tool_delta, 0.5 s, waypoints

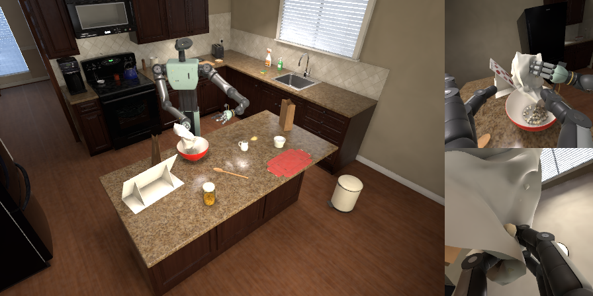R -314 1110 1787, 7 -34 -94, 84 -49 24, 0, tips 0 -15 141, 23 -10 141, 0 3 148, -23 -9 142. L -60 1049 1848, -88 9 -46, -43 26 87, 72, tips 0 46 145, 23 -101 131, 0 -44 147, -23 -102 129. Base. Camera 2303, 0 59 81, 100 0 0

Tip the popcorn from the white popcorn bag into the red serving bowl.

R486541528472492499499t500514493i500497498m500483491r500496497 L500500500500500500501t500500500i500498498m500500500 B500500500
